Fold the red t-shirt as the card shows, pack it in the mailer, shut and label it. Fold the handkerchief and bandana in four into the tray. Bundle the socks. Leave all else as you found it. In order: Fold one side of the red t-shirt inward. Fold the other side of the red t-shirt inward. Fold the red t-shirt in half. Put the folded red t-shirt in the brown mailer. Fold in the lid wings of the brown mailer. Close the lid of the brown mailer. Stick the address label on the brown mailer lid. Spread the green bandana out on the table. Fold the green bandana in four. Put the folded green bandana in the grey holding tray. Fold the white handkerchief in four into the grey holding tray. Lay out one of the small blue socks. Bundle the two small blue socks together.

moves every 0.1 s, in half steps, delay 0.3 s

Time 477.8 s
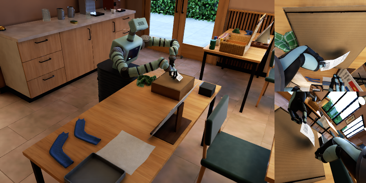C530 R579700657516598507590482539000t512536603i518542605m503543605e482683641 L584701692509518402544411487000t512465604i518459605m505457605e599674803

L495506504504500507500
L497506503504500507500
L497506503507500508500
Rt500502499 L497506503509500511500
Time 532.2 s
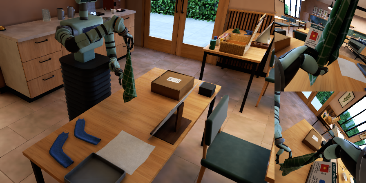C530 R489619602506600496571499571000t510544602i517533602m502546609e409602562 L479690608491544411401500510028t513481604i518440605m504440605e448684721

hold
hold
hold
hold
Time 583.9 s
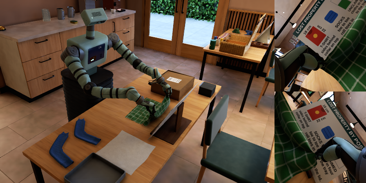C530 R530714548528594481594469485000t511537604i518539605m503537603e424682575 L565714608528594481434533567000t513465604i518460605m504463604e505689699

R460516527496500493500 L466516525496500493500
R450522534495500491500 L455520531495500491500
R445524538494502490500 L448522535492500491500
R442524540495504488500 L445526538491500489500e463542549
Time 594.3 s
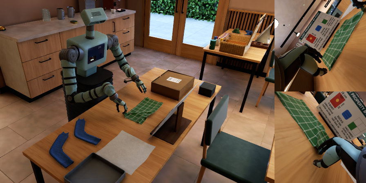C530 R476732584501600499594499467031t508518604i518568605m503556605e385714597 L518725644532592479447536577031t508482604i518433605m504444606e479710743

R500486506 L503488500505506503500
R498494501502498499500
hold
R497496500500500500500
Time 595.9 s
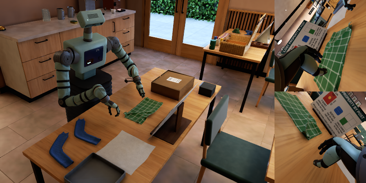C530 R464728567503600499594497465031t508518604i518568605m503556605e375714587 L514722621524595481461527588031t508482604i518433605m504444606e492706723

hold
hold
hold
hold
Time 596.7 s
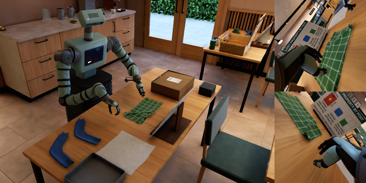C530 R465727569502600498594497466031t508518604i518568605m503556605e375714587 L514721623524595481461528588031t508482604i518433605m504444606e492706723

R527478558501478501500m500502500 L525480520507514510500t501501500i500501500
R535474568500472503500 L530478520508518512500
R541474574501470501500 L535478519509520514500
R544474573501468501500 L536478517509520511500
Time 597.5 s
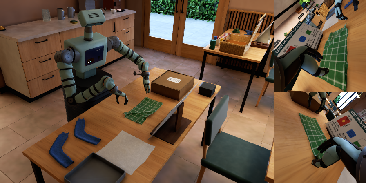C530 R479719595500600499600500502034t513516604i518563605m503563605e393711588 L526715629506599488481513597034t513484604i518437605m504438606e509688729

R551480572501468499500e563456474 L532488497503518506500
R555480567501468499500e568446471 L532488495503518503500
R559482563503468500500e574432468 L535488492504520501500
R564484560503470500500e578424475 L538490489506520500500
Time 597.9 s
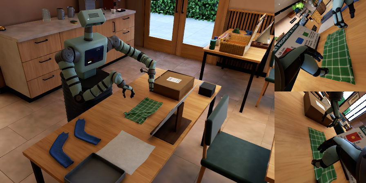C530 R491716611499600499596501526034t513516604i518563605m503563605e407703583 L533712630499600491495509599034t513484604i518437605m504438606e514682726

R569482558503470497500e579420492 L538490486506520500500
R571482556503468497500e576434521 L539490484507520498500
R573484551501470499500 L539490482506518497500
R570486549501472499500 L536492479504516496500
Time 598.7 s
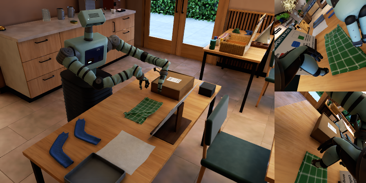C530 R522710636498600500574501567034t513516604i518563605m503563605e439676591 L551710623498600499525502597034t513484604i518437605m504438606e521674706

L499496499500500497500
hold
hold
hold
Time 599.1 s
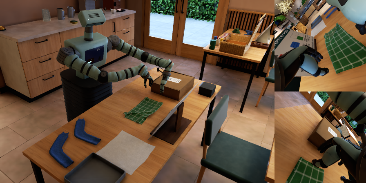C530 R527710639499600500570501572034t513516604i518563605m503563605e444670596 L554710621499600500528500596034t513484604i518437605m504438606e522673702

hold
R496496499
R494496497
L496496499
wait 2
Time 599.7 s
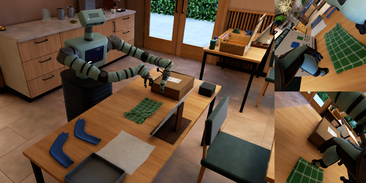C530 R527710639500600500570500571034t513516604i518563605m503563605e443670596 L554710621500600500528500596034t513484604i518437605m504438606e522673703

hold
R497502500 L497504500
R497518500e503528503 L497520500501500501500e503522494
R496536499501500501500e506554497 L497536500e510542498
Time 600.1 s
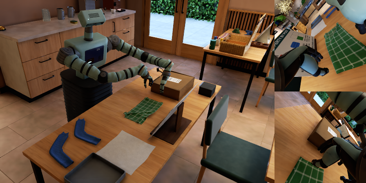C530 R527710639500600500570500571034t513516604i518563605m503563605e443670596 L554710621500600500528500596034t513484604i518437605m504438606e522673702

R499550499e507566493 L499548499e513554501
R500550497e507564493 L500550500e511552502
R497540500e507560490 L497542500e513546504
R496532502e509554487 L496530502e516542504
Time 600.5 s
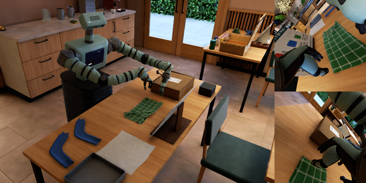C530 R527718639499600500570500571034t513516604i518563605m503563605e444680595 L554719621499600501528500596034t513484604i518437605m504438606e523681703

R494526500e512550484 L494524500e517538505
R496512499e514542483 L497510500e519530506
R497498500499500499500e510518490 L497496500499500499500e513510504
Le504498498
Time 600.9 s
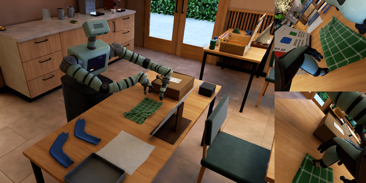C530 R527728639499600500570500571034t513516604i518563605m503563605e446693592 L554728621499600501528500596034t513484604i518437605m504438606e526691705

L496492502
hold
hold
R499504499 L497506500499502501500
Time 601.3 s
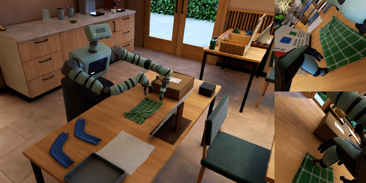C530 R527727639500600499570500571034t513516604i518563605m503563605e447696590 L554727621500600500528500596034t513484604i518437605m504438606e528692707

R499510499499500501500e506492500 L494512500497502503500
R499520499494500503500e508484500 L492520503493500504500
R500528497494500503500e509484503 L492526503492500506500
R499532499497500503500e507490501 L494532503
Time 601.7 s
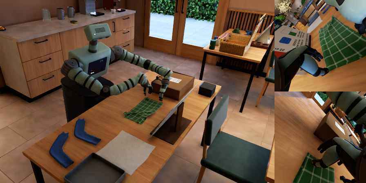C530 R527729639499600499570501571034t513516604i518563605m503563605e447695590 L553729621499600499529502596034t513484604i518437605m504438606e528693707

R499530499e502500504 L494532500499500501500
R499522499 L496524499
R497512500 L497512500
R496506499
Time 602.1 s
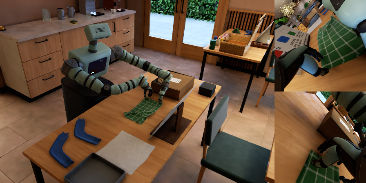C530 R527736638497600496570505571034t513516604i518563605m503563605e448693590 L552736622495600495529506596034t513484604i518437605m504438606e525698707

R496502499 L497504500
hold
Lt501501501
hold
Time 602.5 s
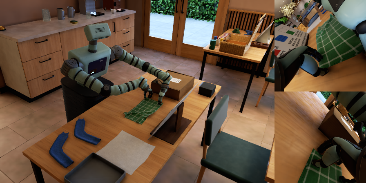C530 R527738638497600497570504571034t513516604i517563605m503563605e448694590 L552737622496600495529506596033t512483604i518437605m504438606e525698707

Lt500502501
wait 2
Rt500505500i500495500m500495500 Lt500495500i500505500m500506500
L497502500
R496502499m500495500 Lt500494500i500506500m500506500
R496502496t500504500i500494500m500495500 L496502496t500494500i500506500m500506500
R494502495m500495500 Lt500493500i500506500m500506500
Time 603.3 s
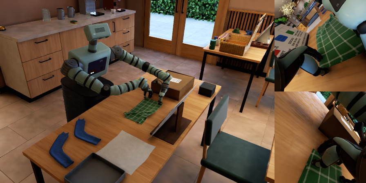C530 R527738638497600497570504571029t513519604i517562605m503559605e448694590 L552737622496600495529506596029t513482605i518441605m504442606e525698707

R494502495t500504500i500494500m500495500 L496502496i500506500m500506500
R494502495t500504500i500493500m500495500 L496502496t500492499i500506499m500506499
R494504495i500493500m500495500 L497500494t500491499i500506500m500506500
Rt500504500i500492499m500494500 Lt500491499i500505500m500506500
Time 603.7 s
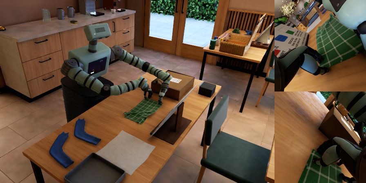C530 R527738638497600497570504571021t513522604i517559606m503554605e447695590 L552737622496600495529506596021t512481605i518447606m504448606e525698707

R494504495t500504500i500491499m500494500 L496500496t500493499i500505500m500505500
Rt500504500i500491499m500494500 Lt500494500i500506500m500506500
R496502496t500505500i500493500m500494500 L497502497t500493499i500507499m500506499
R496502496i500492499m500494499 L497502497t500492499i500507498m500506499
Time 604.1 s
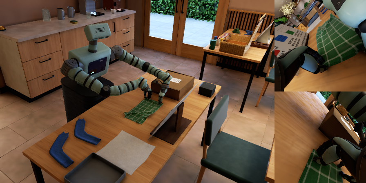C530 R526738638497600497570504571010t513527605i518551606m503547606e447695589 L552737621496600495529506596007t512474605i518453606m504455606e525698706

R494504497t500506500i500492499m500493499 L497502497t501490497m500503498
Rt501507499i500493498 Lt502477491i498512495m500508496
Rt501507500i500495499 Lt504467483i498517490m501511493
Rt501508499i500497499 Lt505466481i496520488m501511494
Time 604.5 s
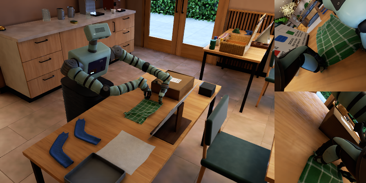C530 R526737637497600496570504571002t512529605i518545606m503543606e447695589 L552737620496600495529506596000t512472605i518460605m504459606e525698706

Rt502516494i499493497m501494497 L499500499
Rt504529486i498485492m502489494 Lt506473484i497518489
Rt506536478i497479487m502486491 Lm501510494
Rt507532480 Li497519488
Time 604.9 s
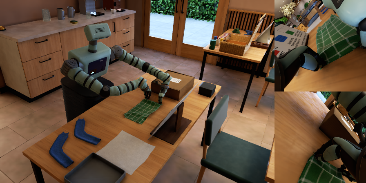C530 R526737637497600496570505571000t512532606i518539605m503540606e447695589 L552738620496600495529506596000t512460602i518464603m504463603e525699706

Rm502488493 Lt505473483
Rt507528482
hold
Li497519488
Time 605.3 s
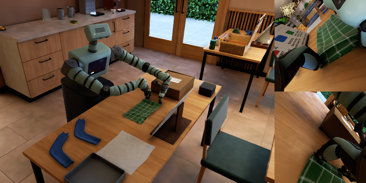C530 R526738637497600496570505571000t511541602i518537603m503537605e447695589 L552738620496600495529506596000t512460602i518463603m504463603e525699706

Rt506528482i497482489
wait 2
Ri497481488
hold
R496496499 L497496500
R496490499 L497490500501500499500
R494478497501500499500 L497478497504500496500
R493468496503500497500 L493468496505500494500
R491464492503500497500 L490464493504500496500
R490464490503500497500 L490464490504500496500
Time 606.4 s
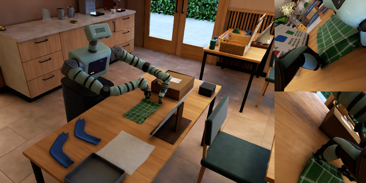C530 R526736637497600497570504571000t511541602i518536603m503537605e447695588 L552736620497600496529504596000t512460602i518463604m504463604e526697706

R490472490504500498500 L493472490t502490496i499505498m500500499
R493482493504500498500 L493480490t501494497i500503499m500499500
R496490496t501495502i500505502m500504500 L494488495t500498498i501501499m500498500
R496494499i501505502 Lt500500499i501500500m500499501
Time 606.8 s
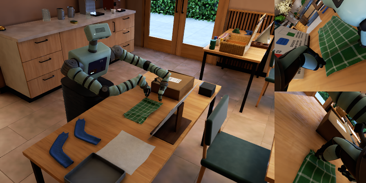C530 R524729635500600499570501571000t511541602i518536603m503537605e446693583 L551729618500600499529501596000t512460602i518463604m503463604e527693705

Rt501496501 Lt499503500i501498501m499498502
Rt501504498i500497499m500500499 L496496502501500499500
Rt501501499i500498499m499500500 Lm499498501
Rt500497500i501500500m499501501
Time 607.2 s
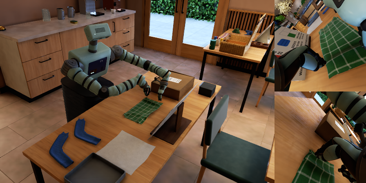C530 R524728635500600500570500571000t511539603i519541605m503541605e445693583 L550728617500600499529501596000t512461602i520461605m503461604e528693704

Rt500497500 Li500499500
Rt500498500
Rt500499500m500501500
Ri501501500 L497498500t499502500i501498501m499498501
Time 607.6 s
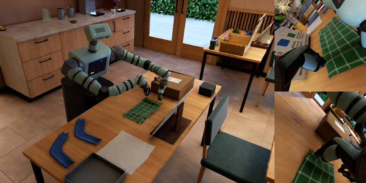C530 R524728634500600500570500571000t511538602i519540605m502541605e445693583 L550728617501600500529500596000t511462602i520460605m502460605e528693704

Rt500494501i501505502m500506501 Lt498507501i502494502m499494502
R499498501t499484502i502515503m499514502 L499498501t498516501i503485503m499485502
R502502504t499477502i502523503m499518502 L500500506t498522501i501478502m499481501
R504502507501500499500t500481501i500521501m500515500 L502502510501500501500t500518501i499480501m501486500
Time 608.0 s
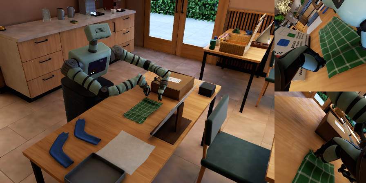C530 R524728635500600500570500571000t510536602i520541605m502544606e445693583 L550728617501600500529500596000t510466602i521457606m502457606e528693704

R504502507t501489500i500514500m501511499 L502504510503498500500i499486499m501489499
R504502507i499509498 L500504508t502504500i498495498
R504502507501500499500t501499500i498503498 L500502508m501496500
R504502507t501500500 L500502508t502500501i498501499m501499500
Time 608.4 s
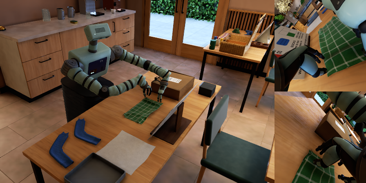C530 R526730636500600501570499571034t511516604i520562608m502562606e446693584 L551730619500600501528499596035t510485603i521436607m502439606e528693705

R502502504 L502500507501500499500
R500500503m501500500 L500498506t501499501
Rt501501501i499499500
L497498500t501499500i499501499
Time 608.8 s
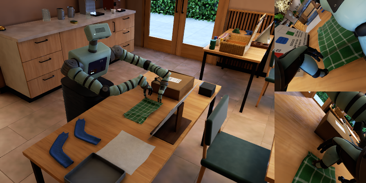C530 R527731637501600501570499571036t511515604i519564606m503564606e447694586 L552731621501600501528499596036t512486604i519437606m503437606e527693707

R497500500m500499499 L497500500
R497504500 L497504500
R497512500 L497512500
R497518500 L497518500
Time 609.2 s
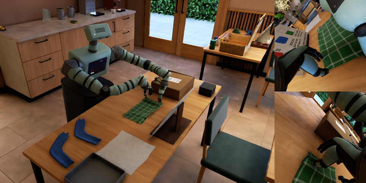C530 R527731637501600501570499571034t512516605i518563606m503563605e447694587 L552731621501600502528498596035t512485604i518438605m503437606e527693707

R497518500 L497520500
R497518500 L497518500
R497514500 L497512500
R496508499 L497508500
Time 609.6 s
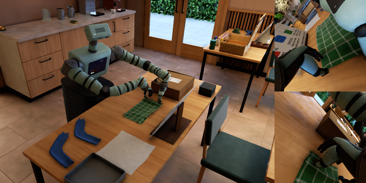C530 R527735637501600501570499571034t512516605i518563606m503563605e446696588 L552735621501600502528498596035t513484604i518438605m503437606e526696707

hold
R497502500
Rt501499500
Li500499501
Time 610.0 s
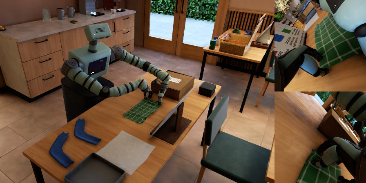C530 R527737637501600501570499571033t512517605i518563606m503563605e446697588 L551738621501600501528499596034t513484604i518438605m503437605e526697706

R497500500501500499500 Lm501500500
Rt502499500
hold
Rt502499500
Rt502502500i500496499m500498500 Lt500498500i500502500m500502500
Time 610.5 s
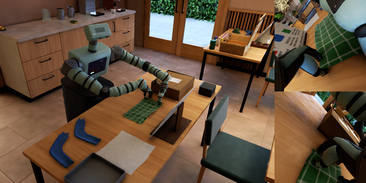C530 R527738637501600501570499571034t512516605i518563606m503563605e446697588 L552737621501600501528499596034t513484604i518438605m504437605e526697706

Rt501504500i500493499m500496500 Lt500496500i500505500m499505500
R496500499m500496500 L499502499t500496500i500506500
Rt501504500i500496500m500496500 Lt500496500i500506500m500505500
Rt501504500i500496500m500496500 Lt500496500i500506500m500505500
Rt501504500i500496500m500496500 Li500506500m500505500
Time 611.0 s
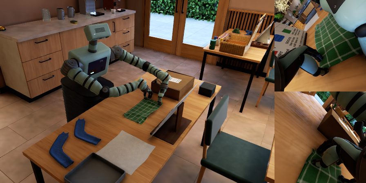C530 R527738637501600501570498571028t512518604i518557605m503559605e446697588 L551737621501600501528499596028t513481604i518441606m503441605e526697706

R499502501t501505500i500496500m500496500 Lt500496500i500506500m500505500
Ri500496500m500496500 L499504501t500496500i500507499m500505500
Rt501505500i500496500m500496500 Lt500496500i500507499m500505500
Rt501505500i500496500m500496500 Lt500496500i500506500m500505500
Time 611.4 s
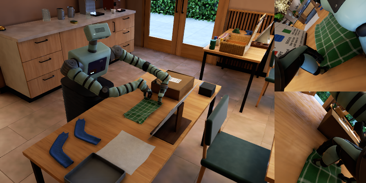C530 R527738637501600501570498571021t512520604i518553605m503555605e446697588 L551737621501600501528499596019t513478604i518446606m503447605e526697706

R500504500t500506500i500496500m500496500 Lt500496500i500505500m500505500
Rt500506500i500495500m500495500 Lt500495500i500501500m500505500
Rt500502500i500495500m500495500 Lt500495500m500505500
R497504500i500495500m500495500 Lt500495500m500506500
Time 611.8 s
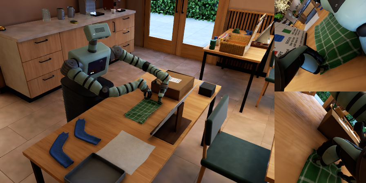C530 R527737637501600501570498571014t512522605i518548605m503550605e446697588 L551737620501600501528499596009t513474604i518452606m503453605e526697706

Ri500494499m500494500 Lt500494500m500506500
Ri500494498m500494499 Lt500493500
Rt500504499i500496499m500497499 Lt501492498i500505499m500503499
Rt501517495i499493497m501496497 Lt502478491i499514495m501508495
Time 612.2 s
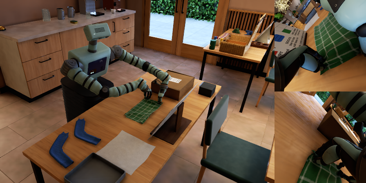C530 R527737637501600501570498571009t512522605i518542605m503545606e446697588 L551737621501600501528499596003t513471606i518452606m503459606e526697706

R499502499t503530489i498486493m501492495 Lt504466482i498523489m502513492
Rt505537481i498480488m501488493 L499504501t505462478i498524487m502514492
R497502500t505533482
hold
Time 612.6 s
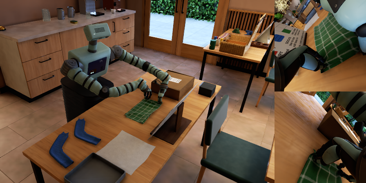C530 R527738637501600501570498571000t513528604i517538604m503543604e446697588 L551737621501600501528498596000t513469605i518455605m503460605e526697706

Rt506532483i498480488m499490495
R497504497 L499504499
Ri497479487
Rt506532483m501489494 L499504499
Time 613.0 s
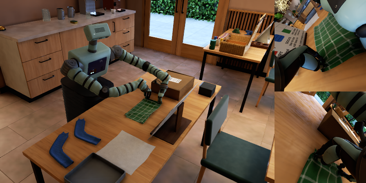C530 R527738637501600501570498571000t511531603i517539604m505543604e446697588 L551737621501600501528498596000t513468605i518455605m503461605e526697706

R497504497i497478487 L497506497
R496504496m502489494
Rm501488494 L497504497
Rt506532482i496478486
R496504496t506533482
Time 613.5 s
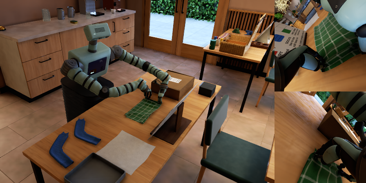C530 R527738637501600501570498571000t511532603i518539604m503542604e445697588 L551737621501600501528498596000t513469605i518455605m503461605e526697706

Rm501488493 L497504497
L498504496
Rt506533482
hold
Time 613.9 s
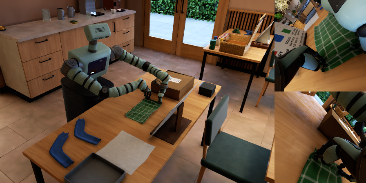C530 R526738637501600501570498571000t511532603i518539604m504542605e445697588 L551737620501600501528498596000t513469605i518455605m503461605e526697705

Rm502487493
R497506497
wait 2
R497500497499500501500 L499500499
R497496497 L499494499499502501500
R496486496499500501500 L497486497497502503500
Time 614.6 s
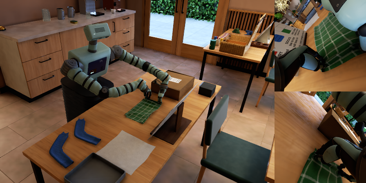C530 R526738637502600501570498571000t511532603i518539605m503541605e445697588 L551737620501600501528498596000t513469605i518455605m503461605e526697705

R493476496497500503500 L494476497
R493470496 L493472496
R491472495t507532482 L491472495
R491478495 L491478495
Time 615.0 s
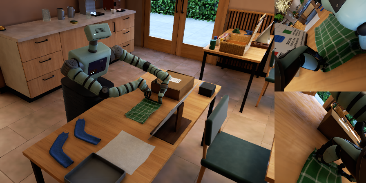C530 R526735636500600500570500571000t511533603i518538604m503540605e446696586 L551735619500600500529500596000t513469605i517456605m503461606e526696705

R494486495 L494486495
hold
R497496500
hold
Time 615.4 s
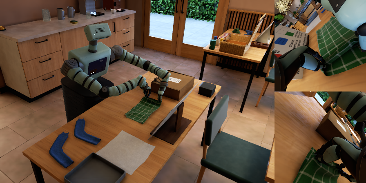C530 R525731635499600500570501571000t511533603i518538604m503540605e446694584 L550731618500600500529500596000t513469605i517456605m503461606e527694705

L497496500
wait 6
R496500502 L499500501
R497504503 L497504503
R499508504 L499508504
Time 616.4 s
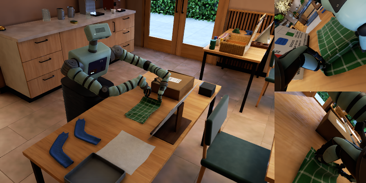C530 R525731635499600500570501571000t511533603i518538604m503540605e446694584 L550731618500600500529500596000t513469605i517456605m503461606e527694705

R500510506 L500510506
R500512506 L500512506
R500512506499502499500 L500514506
R499510504 L502510504
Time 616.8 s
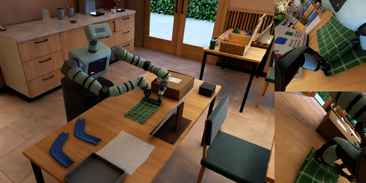C530 R526733636499600500570501571000t511533603i518538604m503540605e446695586 L550733619500600500529500596000t513469605i517456605m503461606e527695705

R497506503 L500504503499500499500
L499500501
hold
R497496500
